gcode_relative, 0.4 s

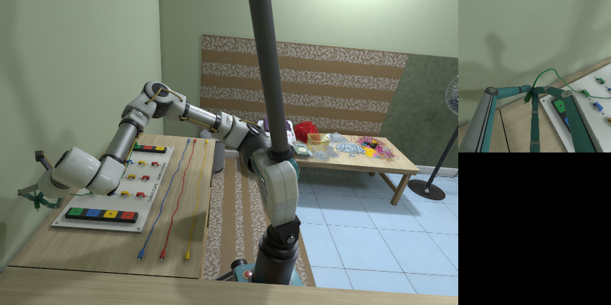R 813 -38 159, 55 -51 -66, -83 -44 -36, 3, tips 0 -14 198, 2 0 199, -6 4 199. Base. Camera 465 719 732, -25 -83 -49, -97 24 8

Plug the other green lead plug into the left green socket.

G91 G1 X-45.2 Y-64.0 Z-37.8 A-20.9 B2.4 C-6.0 S4.5
